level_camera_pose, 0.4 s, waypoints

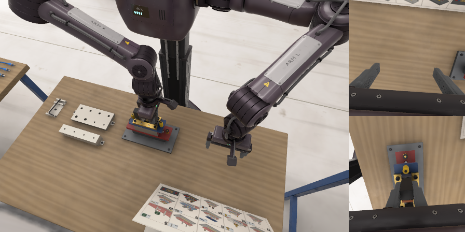R -99 684 380, 0 100 0, -31 0 -95, 21. L 160 684 248, 0 100 0, -95 0 31, 110. Base. Camera 857, -2 87 49, 100 3 0
R475671345500600500469500405021 L540671312500600500405500531110 B500500500

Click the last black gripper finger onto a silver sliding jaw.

R475670345500600500469500405034
